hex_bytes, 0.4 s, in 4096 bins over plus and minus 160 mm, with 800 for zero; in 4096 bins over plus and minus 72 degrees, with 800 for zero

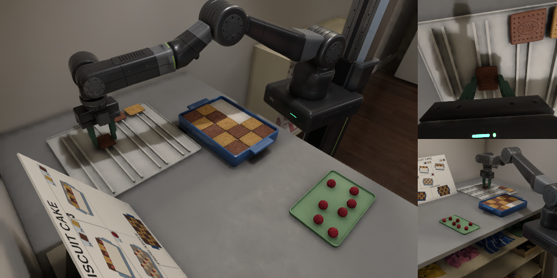R -294 543 640, 0 100 0, 77 0 64, 47. Base. Camera 1419, 3 64 77, 100 -4 0

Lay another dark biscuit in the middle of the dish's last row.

70FA2060B7FE7FD6DF9AC800800800
